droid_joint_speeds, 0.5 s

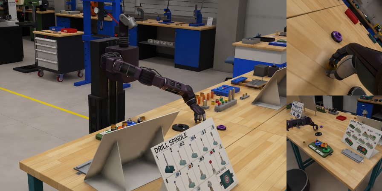R joints 83 3 -111 64 -127 56 -98, 617 56 876, 0 0 -100, 100 -1 0, 24, tips 13 20 105, 20 56 106, 5 57 105, -8 34 56, -18 33 50. Torso joints 689. Base. Camera 1694 -1775 1671, -61 74 -29, 77 64 2

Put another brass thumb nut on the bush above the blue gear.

[0.00, 0.00, 0.00, -0.01, 0.00, 0.00, 0.00, 0.91, 0.002, 0.019, -0.004, -0.002, -0.009, -0.003, 0.000, -0.003, -0.002, 0.000, 0.000, -0.005, 0.001, 0.000, -0.003, 0.000, 0.000, 0.000, 0.000]
